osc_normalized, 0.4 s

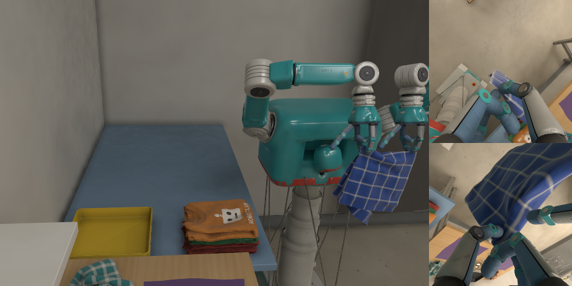R 447 -72 370, 35 1 -94, 94 1 35, 2, tips 0 -4 121, -17 0 79, 0 11 124, -98 0 106. L 450 76 367, 34 0 -94, 94 0 34, 0, tips 0 5 121, -17 0 79, 0 -8 122, -98 0 106. Base. Camera 1341 -685 786, -91 18 -38, 18 98 4

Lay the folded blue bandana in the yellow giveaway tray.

[-0.009, 0.000, 0.003, 0.000, 0.000, 0.000, 1.00, 0.000, 0.000, 0.000, 0.000, 0.000, 0.000, 0.000, 0.000, 0.000, 0.000, 0.000, 0.000, -0.008, -0.005, 0.004, 0.000, 0.000, 0.000, 1.00, 0.000, 0.000, 0.000, 0.000, 0.000, 0.000, 0.000, 0.000, 0.000, 0.000, 0.000, 0.000, 0.097, 0.023, -0.164]
